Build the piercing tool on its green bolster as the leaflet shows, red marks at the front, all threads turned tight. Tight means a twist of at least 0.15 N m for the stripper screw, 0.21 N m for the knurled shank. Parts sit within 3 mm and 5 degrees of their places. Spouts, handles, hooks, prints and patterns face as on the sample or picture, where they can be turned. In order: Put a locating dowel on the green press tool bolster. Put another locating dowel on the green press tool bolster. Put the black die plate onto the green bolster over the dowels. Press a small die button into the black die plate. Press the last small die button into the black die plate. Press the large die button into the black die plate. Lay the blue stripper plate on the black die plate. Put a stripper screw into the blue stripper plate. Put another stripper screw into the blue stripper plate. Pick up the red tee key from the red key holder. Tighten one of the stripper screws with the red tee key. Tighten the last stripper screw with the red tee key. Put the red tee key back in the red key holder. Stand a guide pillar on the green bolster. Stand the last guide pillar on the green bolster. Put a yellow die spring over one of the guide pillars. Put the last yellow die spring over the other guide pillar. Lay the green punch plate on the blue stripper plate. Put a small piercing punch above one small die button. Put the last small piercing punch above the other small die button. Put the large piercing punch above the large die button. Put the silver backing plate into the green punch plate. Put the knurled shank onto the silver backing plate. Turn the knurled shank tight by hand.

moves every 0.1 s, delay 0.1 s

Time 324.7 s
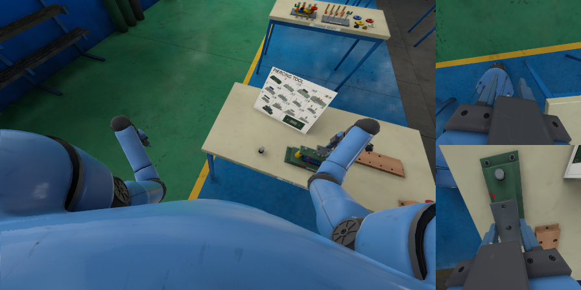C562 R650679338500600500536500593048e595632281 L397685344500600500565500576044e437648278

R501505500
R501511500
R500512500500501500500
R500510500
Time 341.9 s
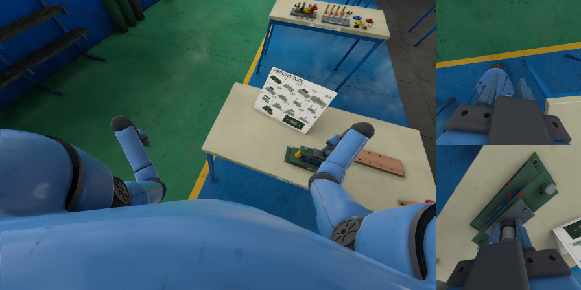C562 R651686338499600500446500584031e596631281 L397685344500600500565500576044e437648278

R500499499500557500500
R500499500500559500500
R500499500500559500500
R500499500500559500500
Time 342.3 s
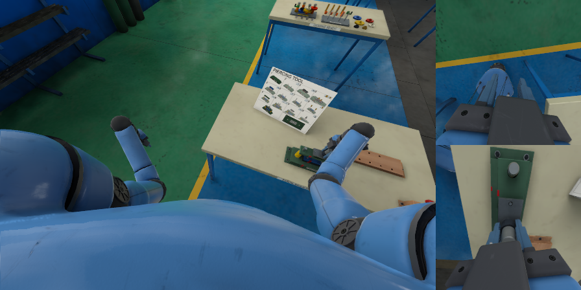C561 R651686338499600500522500598031e596632281 L397685344500600500565500576044e437648278

R500499500500559500500
R500499501501559500500
R500499501501559500500
R500499501501558500500
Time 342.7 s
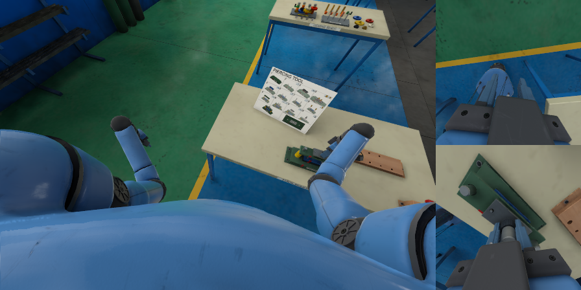C561 R651686338500600500590500544031e596632280 L397685345500600500565500576044e437648278

R500499501501558500500
R501499502501559500500
R501499502501559500500
R501499502501559500500
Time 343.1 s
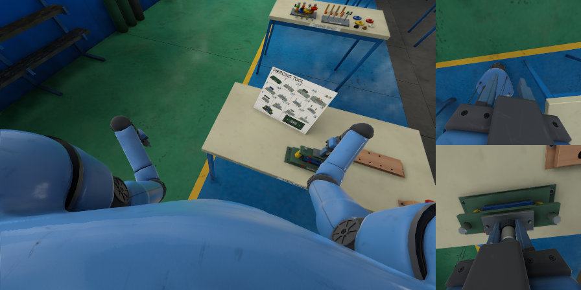C561 R651686338500600500591500458031e595632280 L397685345500600500565500576044e437648278

R502499502501559500500
R502499502501559500500
R502499501501559500500
R502499501501559500500
